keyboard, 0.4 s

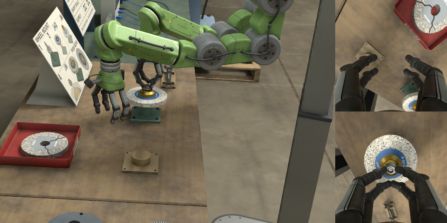R -27 764 1725, 0 100 0, -98 0 22, 15, tips 18 -15 146, 18 16 147, -18 4 143, -18 -6 143. L -137 744 1429, 0 100 0, -66 0 75, 61, tips 19 39 146, 18 -39 146, -18 -39 146, -18 39 146. Base. Camera 895, 3 45 89, 100 -6 0

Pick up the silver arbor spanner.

R> a2 f1 w1 q4 z6 thumb 0 -19 8 index -1 26 11 middle 0 17 8 ring 0 -17 8
